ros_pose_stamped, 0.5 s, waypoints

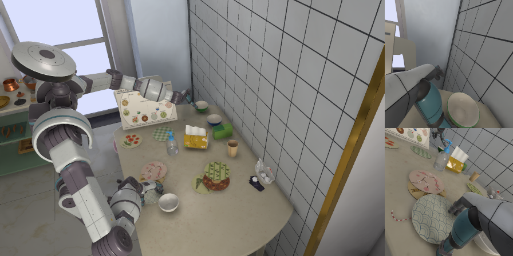R 321 -164 24, 2 0 -100, 90 43 2, 100, tips 23 2 156, 30 120 156, 7 125 155. L 854 542 106, 67 0 -74, 0 -100 0, 119, tips 22 37 137, 30 -152 138, 6 -153 139. Base. Camera 228 -1295 1441, 24 73 -64, 94 -35 -4
right_pose: {position: {x: 0.3215, y: -0.1637, z: 0.0244}, orientation: {x: 0.536, y: 0.844, z: 0.006, w: 0.008}}
right_gripper: {position: 0.0996}
right_thumb: {thumb_x: 0.0226, thumb_y: 0.0023, thumb_z: 0.1559}
right_index: {index_x: 0.0300, index_y: 0.1200, index_z: 0.1564}
right_middle: {middle_x: 0.0065, middle_y: 0.1246, middle_z: 0.1548}
left_pose: {position: {x: 0.8539, y: 0.5420, z: 0.1064}, orientation: {x: -0.933, y: 0.001, z: -0.361, w: 0.001}}
left_gripper: {position: 0.1190}
left_thumb: {thumb_x: 0.0216, thumb_y: 0.0373, thumb_z: 0.1369}
left_index: {index_x: 0.0298, index_y: -0.1522, index_z: 0.1376}
left_middle: {middle_x: 0.0056, middle_y: -0.1529, middle_z: 0.1389}
base: {forward: 0.0000, left: 0.0000, turn_left: 0.000}

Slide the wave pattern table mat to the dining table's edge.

right_pose: {position: {x: 0.3194, y: -0.1693, z: 0.0244}, orientation: {x: 0.536, y: 0.844, z: 0.006, w: 0.010}}
right_gripper: {position: 0.1189}
right_thumb: {thumb_x: 0.0216, thumb_y: -0.0107, thumb_z: 0.1529}
right_index: {index_x: 0.0300, index_y: 0.1292, index_z: 0.1539}
right_middle: {middle_x: 0.0055, middle_y: 0.1276, middle_z: 0.1548}
left_pose: {position: {x: 0.8542, y: 0.5423, z: 0.1075}, orientation: {x: -0.933, y: 0.005, z: -0.361, w: 0.002}}
left_thumb: {thumb_x: 0.0217, thumb_y: 0.0373, thumb_z: 0.1368}
left_index: {index_x: 0.0298, index_y: -0.1517, index_z: 0.1384}
left_middle: {middle_x: 0.0056, middle_y: -0.1531, middle_z: 0.1388}
base: {forward: -0.0009, left: -0.0002, turn_left: 0.000}
